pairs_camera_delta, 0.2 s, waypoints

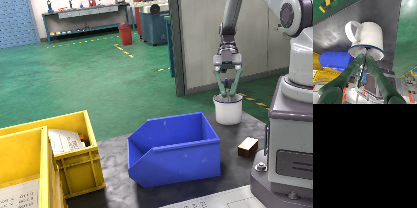R 222 -35 924, -6 96 -26, 96 -2 -29, 5. Camera 1208, -11 -92 -37

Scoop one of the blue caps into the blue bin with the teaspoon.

position x=+0 y=+2 z=+1 rotation rx=-0.1 ry=+0.0 rz=+0.0 grip=-5
